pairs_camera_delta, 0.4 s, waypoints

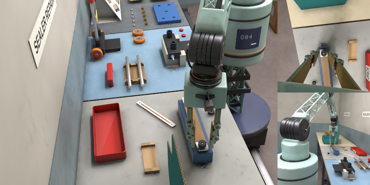R 208 153 1095, 8 80 60, -98 -4 18, 46. Camera 1684, -8 -80 -59

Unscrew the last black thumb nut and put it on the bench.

position x=+0 y=+0 z=+0 rotation rx=-0.3 ry=-0.2 rz=+0.0 grip=-32
